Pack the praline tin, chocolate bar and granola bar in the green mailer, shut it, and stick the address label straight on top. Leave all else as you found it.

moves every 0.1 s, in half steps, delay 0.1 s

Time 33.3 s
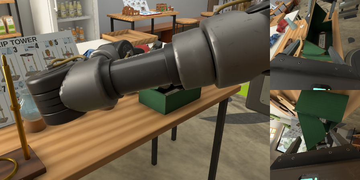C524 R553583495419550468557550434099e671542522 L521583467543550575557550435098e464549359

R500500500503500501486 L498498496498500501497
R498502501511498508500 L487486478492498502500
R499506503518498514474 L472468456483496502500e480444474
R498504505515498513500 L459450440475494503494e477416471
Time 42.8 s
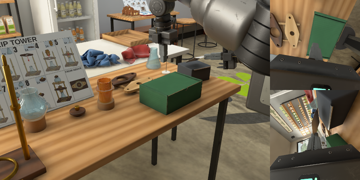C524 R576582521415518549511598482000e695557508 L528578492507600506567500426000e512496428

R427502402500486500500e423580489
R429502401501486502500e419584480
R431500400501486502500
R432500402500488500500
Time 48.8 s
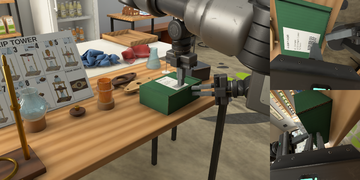C524 R554602473406518529514598484013e672594487 L543596475507600506567500426000e503507426

hold
hold
L500498500
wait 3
R508500489 L499476498
R521498483500500500515 L497452495500500500529
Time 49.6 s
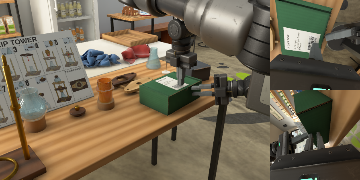C524 R554602473406518529514598484013e672594487 L543595475507600506567500426000e503507426

R543482488 L483436475
R560468504500500500540 L467440452500500500540e459448458
R565458524500500500534 L457442441500500500540e452432443
R561456541500500500540 L454442438500500500540e455434440
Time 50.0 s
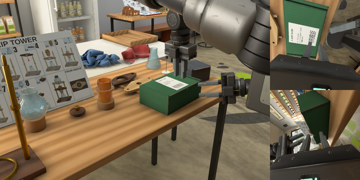C524 R562599472406518529514598484039e679593486 L540585470507600506567500426031e498499421

R555458549500500500535 L457444441500500500540e457446441
R549464545 L463452447500500500529
R534474532 L474466461
R518484518 L485482478
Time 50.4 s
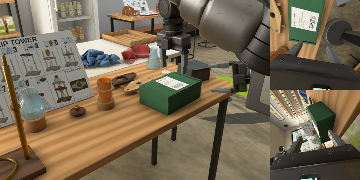C524 R573591480406519529515598484088e691580494 L532574459506600507567501426088e489488409

hold
hold
hold
hold
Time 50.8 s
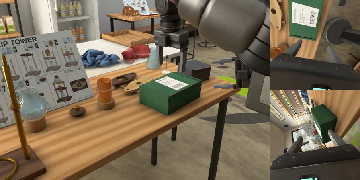C524 R576589483406519529514598484088e694576496 L530572456506600507567501426088e488486406

hold
hold
hold
hold
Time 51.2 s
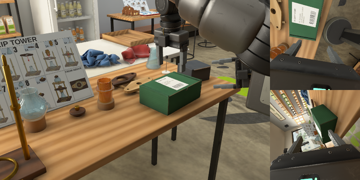C524 R576589483406519529514598484088e694576496 L530572456506600506567500426088e488486406

hold
hold
hold
hold
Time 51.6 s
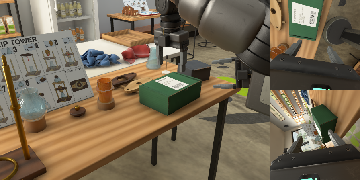C524 R576589483406519529514598484088e694576496 L530572456506600506567500426088e488486406

done
